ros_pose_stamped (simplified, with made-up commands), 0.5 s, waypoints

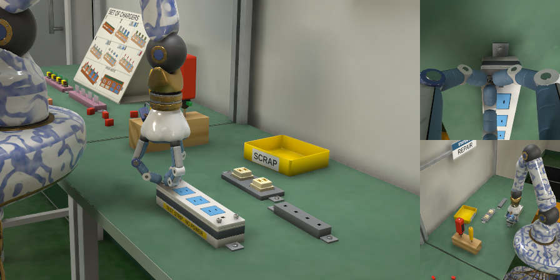R 219 -240 44, 0 1 -100, 58 -81 -1, 10, tips 0 -13 132, 11 6 133, -12 7 133. Base. Camera -674 -937 467, 80 53 -28, 56 -83 3
pose: {position: {x: 0.2192, y: -0.2405, z: 0.0440}, orientation: {x: -0.953, y: -0.304, z: -0.001, w: 0.004}}
gripper: {position: 0.0099}
thumb: {thumb_x: 0.0000, thumb_y: -0.0129, thumb_z: 0.1324}
index: {index_x: 0.0109, index_y: 0.0063, index_z: 0.1329}
middle: {middle_x: -0.0116, middle_y: 0.0067, middle_z: 0.1328}
base: {forward: 0.0000, left: 0.0000, turn_left: 0.000}

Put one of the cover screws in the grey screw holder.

gripper: {position: 0.0005}
thumb: {thumb_x: 0.0000, thumb_y: -0.0093, thumb_z: 0.1310}
index: {index_x: 0.0045, index_y: 0.0028, index_z: 0.1304}
middle: {middle_x: -0.0055, middle_y: 0.0031, middle_z: 0.1308}
